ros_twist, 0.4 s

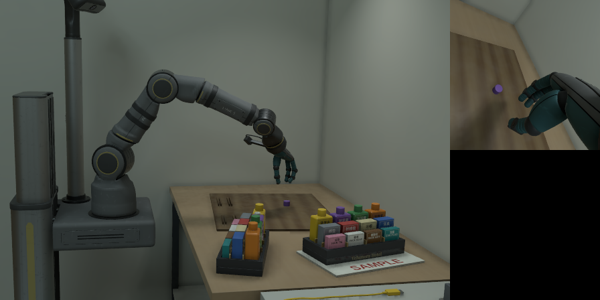R 580 -1 110, 0 0 -100, 86 51 0, 30, tips 12 18 105, 18 61 105, 3 61 105. Base. Camera 70 -1605 470, 19 97 -16, 98 -19 2

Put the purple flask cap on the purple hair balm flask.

twist: {linear: {x: 0.061, y: 0.114, z: -0.109}, angular: {x: 0.00, y: -0.01, z: 0.23}}
gripper: {position: 0.031}
thumb: {thumb_x: 0.000, thumb_y: 0.000, thumb_z: 0.000}
index: {index_x: 0.000, index_y: 0.000, index_z: 0.000}
middle: {middle_x: 0.000, middle_y: 0.000, middle_z: 0.000}
cmd_vel: {linear: {x: 0.000, y: 0.000}, angular: {z: 0.000}}
